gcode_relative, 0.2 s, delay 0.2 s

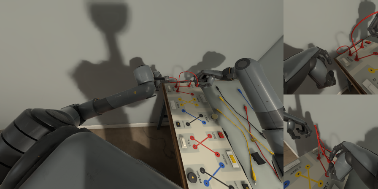R 651 -62 928, -31 31 -90, 64 77 5, 0, tips 17 36 107, 25 57 109, 6 45 63, -14 43 56. L 562 136 912, 14 -30 -95, -94 -35 -3, 9, tips 17 -28 107, 26 -65 109, 6 -43 75, -13 -40 67. Base. Head 28 52. Camera 132 14 1392, 53 30 -79, 47 -88 -2

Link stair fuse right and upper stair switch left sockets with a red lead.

T1 G91 G1 X-0.5 Y0.3 Z-7.9 A2.3 B7.3 C-2.9 S0.4
T2 G91 G1 X3.0 Y-11.2 Z-10.3 A-2.1 B-1.6 C2.2 S9.4
